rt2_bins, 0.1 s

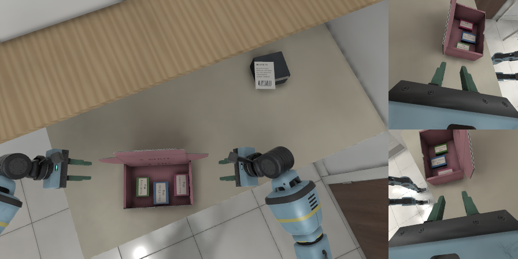R 622 -219 175, 0 57 -82, 100 0 0, 41. L 639 220 172, -1 -64 -76, -100 0 1, 35. Base. Camera 538 -114 1069, 24 -2 -97, -4 -100 1

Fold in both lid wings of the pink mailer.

0 137 129 130 128 128 128 172 133 128 128 128 128 128 174 128 128 128
